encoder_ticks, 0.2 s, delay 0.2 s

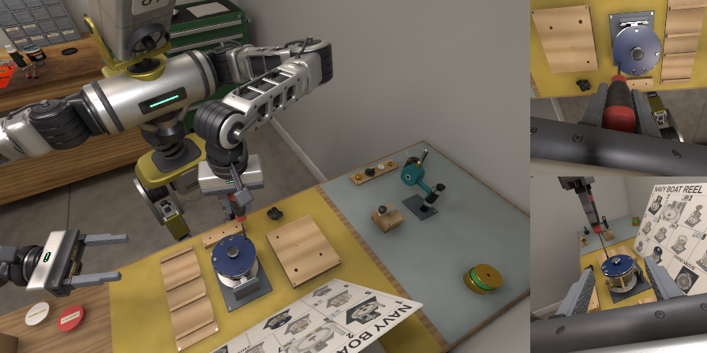R joints 92 101 -110 124 -8 38 -101, 366 -240 237, 44 88 -18, 89 -45 0, 66. L joints 106 14 -90 89 105 -94 -133, 422 4 254, 0 1 -100, -48 -88 -1, 29. Torso joints 473. Base. Camera 716 -120 692, -55 37 -75, 60 80 -5
3100,3195,794,3453,1952,2486,900,66,3252,2210,1021,3065,3245,978,534,29,473,0,0,2048

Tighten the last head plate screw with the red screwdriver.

3100,3195,795,3453,1951,2486,903,66,3281,2207,998,3058,3274,991,892,0,472,0,0,2048
